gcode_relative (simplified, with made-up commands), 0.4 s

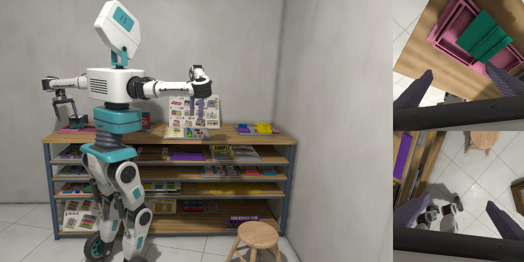R 348 -330 240, 0 0 -100, -48 -88 0, 128. L 64 673 109, 5 -35 -94, 100 2 5, 118. Base. Camera -847 -1344 565, 74 62 -26, 65 -76 2

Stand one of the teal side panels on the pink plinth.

T2 G91 G1 X20.7 Y-5.6 Z-8.3 A-5.9 B-1.4 C14.1 S118.0
